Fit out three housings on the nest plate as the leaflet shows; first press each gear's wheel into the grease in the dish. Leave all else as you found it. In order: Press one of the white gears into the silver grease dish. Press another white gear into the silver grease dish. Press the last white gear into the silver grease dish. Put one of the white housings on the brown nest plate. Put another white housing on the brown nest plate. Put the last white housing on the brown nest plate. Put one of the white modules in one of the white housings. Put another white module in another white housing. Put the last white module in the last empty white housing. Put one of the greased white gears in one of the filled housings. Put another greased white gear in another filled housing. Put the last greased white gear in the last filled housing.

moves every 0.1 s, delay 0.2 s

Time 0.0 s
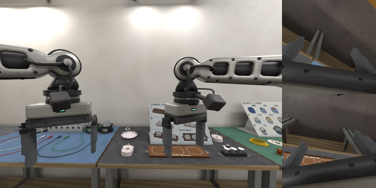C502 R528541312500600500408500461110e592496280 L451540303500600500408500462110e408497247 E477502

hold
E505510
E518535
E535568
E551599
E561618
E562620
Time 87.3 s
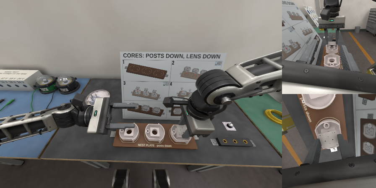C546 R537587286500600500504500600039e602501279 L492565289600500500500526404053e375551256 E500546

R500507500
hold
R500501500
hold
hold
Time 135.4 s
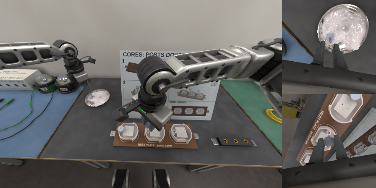C546 R504580287500600500432500574023e574525302 L425588341499600500568500427019e387520281 E500546

hold
hold
R500503500 L501505500
R499507500 L503511501
R499508500 L503516501
R500507500 L501518501
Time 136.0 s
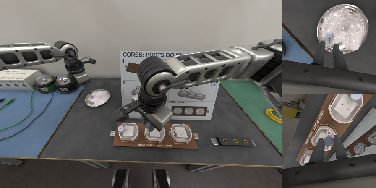C546 R504581287500600500432500574023e575525302 L425589341500600500568500427019e387520282 E500546

R500504500 L500515500
L500509500
L500504500
hold
hold
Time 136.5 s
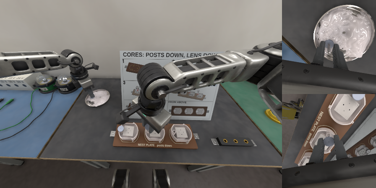C546 R504584287500600500432500574023e574527302 L426597341500600500568500427019e388523283 E500546

R500501500
R500503500
R500504500
R500504500
hold
hold
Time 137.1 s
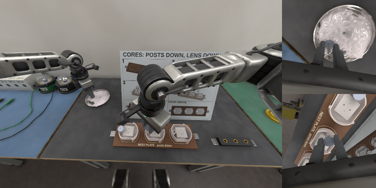C546 R504585287500600500432500574023e574527302 L426597341500600500568500427019e388523283 E500546

hold
R500503500
R500506500
R500507500
R500506500
R500504500
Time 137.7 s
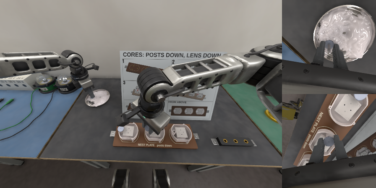C546 R504587287500600500432500574023e574528302 L426597341500600500568500427019e388523283 E500546

hold
hold
hold
R500500500500500500515 L500500500500500500481
hold
hold
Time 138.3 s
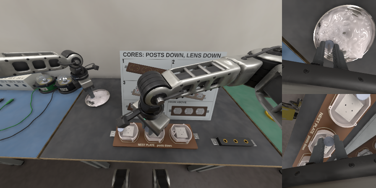C546 R504588287500600500432500574023e574529302 L426597341500600500568500427019e388523283 E500546

hold
R500497500 L500497500
R500491500 L500492500e499492498
R500484500500500503500 L502483499500500498500
R500479500500500508500 L505471496500500497500
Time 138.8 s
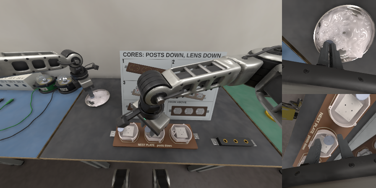C546 R504588287500600500432500574038e574529302 L426596341500600500568500427005e388523283 E500546

R500480500500499516500 L515467489500500491500
R500484501500499525500 L530472478500500481500
R500489502500499530500 L542480469499499473500
R500490502500499532500 L549485463499499468500
R500490501500499533500 L553487460499500465500
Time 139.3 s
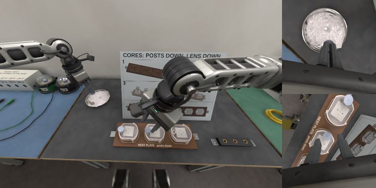C546 R504578288470595500435479573038e588530296 L436583334521598500567486427005e384520278 E500546

R501490501500499533500 L554487460499500464500
R502489501500499533500 L551486461499499465500e487514475
R503488501500499532500 L549486462499499466500
R503488501501500530500 L546486464499500468500
R503489502501500528500 L541487467499500470500
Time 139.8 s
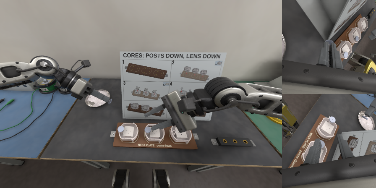C546 R504573288420560499458445572038e615542268 L464575313575566500545448428005e374528263 E500546

R504489503501500527500 L538487469500500472500
R502490503501500525500 L539488469500500473500
R497490501501500523500 L541488469499500473500
R493492501501500518500 L534490477499499479500
R490495500501500510500 L524494487500499488500
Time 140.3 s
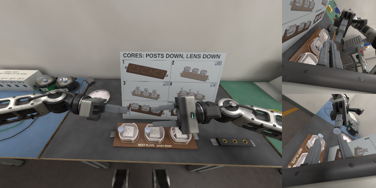C546 R506567289401514500491430571038e621550251 L487568295598517499511431428005e373539258 E500546

R492498499e495507505 L514497494500500494500
Re498500504
R499500500
hold
hold
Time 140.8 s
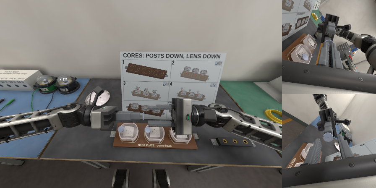C546 R503565289400501501500429570038e618558250 L496565289600500499500429429005e377552260 E500546

R496500500
R490501499
R488502499
R488501499
R492501499
hold
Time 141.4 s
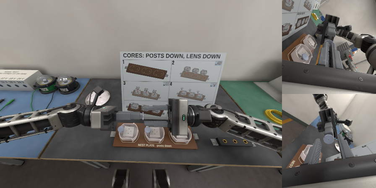C546 R499566289400501501500429570038e616560252 L496565289600500499500429429005e377552260 E500546

R500500500
hold
R500500500500500500462
hold
hold
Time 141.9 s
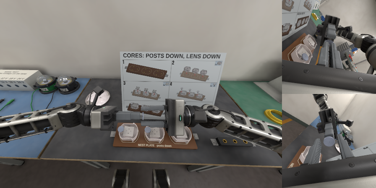C546 R497566289400501501500429570036e615561254 L496565289600500499500429429005e377552260 E500546

hold
hold
hold
L500500500500500500514
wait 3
L498500500
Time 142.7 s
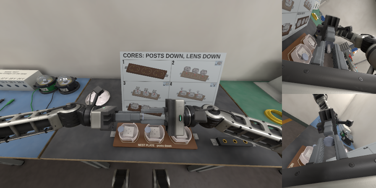C546 R497566289400501501500429571023e615561254 L496565289600500499500429429019e377552260 E500546

R503500500 L492500500
R506501500500500499500 L484500500
R509503500500500493500 L476500500
R512505499499500486500 L472500500
R515508498499500479500 L476500500
R517510498500499474500e510461507 L481500500
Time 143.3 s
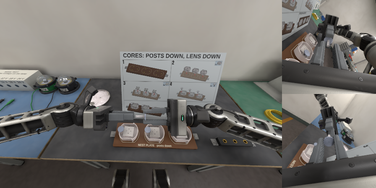C546 R499566289400505501497429571023e617558253 L489565289600500499500429429019e374548255 E500546

R518511498500500470500e505468508 L482500501
R519512498499501468500 L482500500
R521511500499501467500 L482500500
R522511500499501467500 L482500501
R522510499499501468500 L482500501
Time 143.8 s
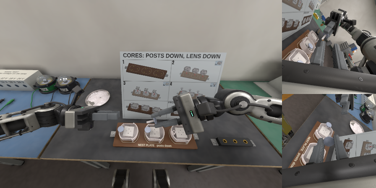C546 R509572288415552500463440571023e621540257 L478565289600500499500429429019e370542247 E500546

R522509499500501468500 L482500500
R523508498500501468500 L482500500
R523507498499501468500 L482500500
R521507498499501470500e471483537 L483500500
R518508498499500474500 L484501500
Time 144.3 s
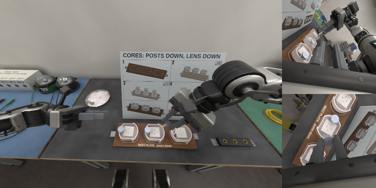C546 R521577287460592501437472572023e614533273 L468565290600500499500429429019e368536241 E500546

R512508498500500483500 L487500500
R506507499500500491500e489494510 L492500500
R503504499 L496500500
hold
hold
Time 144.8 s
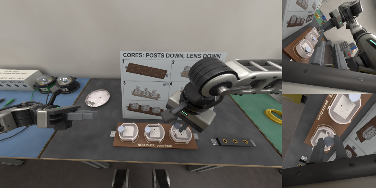C546 R530581287500600501432499573023e602527286 L460565289600500499500430429019e367533237 E500546

hold
R499504500
R500507500
R500508500
R500506499
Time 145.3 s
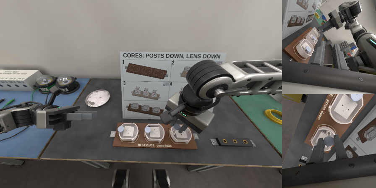C546 R530582286500600500432500573023e602527286 L459565289600500499500429429019e367533237 E500546

R500504499
hold
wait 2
R500501501
R500503501
R500504500
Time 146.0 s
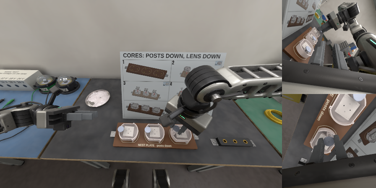C546 R530585286500600500432500573023e602528286 L460565289600500499500429429019e367533237 E500546

R500503500
R500502500
hold
hold
hold
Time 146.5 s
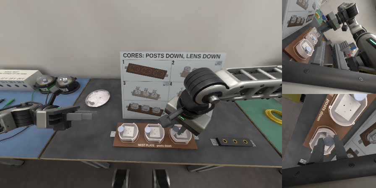C546 R530586286500600500432500573023e602529286 L460565289600500499500429429019e367533237 E500546

R500503500
R500506500
R500507500
R500506500
R500504500
hold
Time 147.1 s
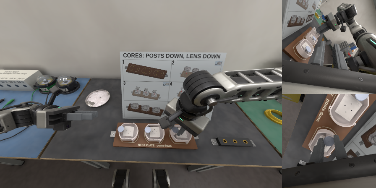C546 R530588286500600500432500573023e602530286 L460565289600500499500429429019e367533237 E500546

hold
hold
R500499500500500500515
hold
R500500500
hold
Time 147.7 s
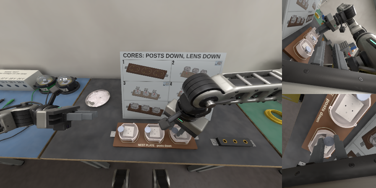C546 R530589286500600500432500573029e602531286 L460565289600500499500429429019e367533237 E500546

R500497500
R500492500
R504482501
R512471503
R522464506
